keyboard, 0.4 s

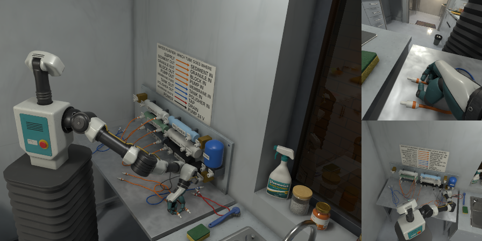R 35 1153 1275, 17 91 -38, -91 0 -41, 0, tips 18 36 107, 19 56 108, 7 43 74, -10 40 66, -21 39 60. Base. Camera 1970, 2 44 90, 100 -5 0

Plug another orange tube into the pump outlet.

> thumb 1 9 -5 index 2 -8 -6 middle 0 0 -3 ring 0 0 -3 little 0 0 -2
